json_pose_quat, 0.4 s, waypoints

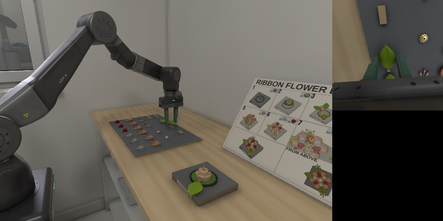R 691 186 44, 0 0 -100, -100 2 0, 36. Base. Camera 247 -601 346, 45 85 -27, 88 -47 -1
{"arm": {"position": [0.691, 0.186, 0.044], "rotation": [0.000, 0.699, -0.715, 0.001], "gripper": 0.036}, "base": [0.000, 0.000, 0.000]}

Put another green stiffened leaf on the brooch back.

{"arm": {"position": [0.687, 0.166, 0.071], "rotation": [-0.001, 0.735, -0.678, -0.003], "gripper": 0.020}}
